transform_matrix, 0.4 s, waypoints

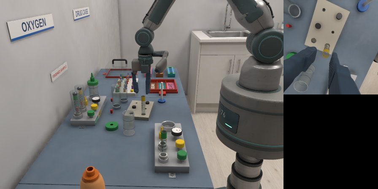R 469 -196 140, -1 0 -100, -94 33 1, 34. Base. Camera 722 763 549, -22 -89 -40, -97 24 -2
matrix: -0.335 -0.942 -0.008 0.469 -0.942 0.335 0.002 -0.196 0.001 0.008 -1.000 0.140; gripper: 0.034
base: 0.000 0.000 0.000

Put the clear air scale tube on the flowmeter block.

matrix: -0.335 -0.942 -0.008 0.469 -0.942 0.335 0.002 -0.195 0.001 0.009 -1.000 0.140
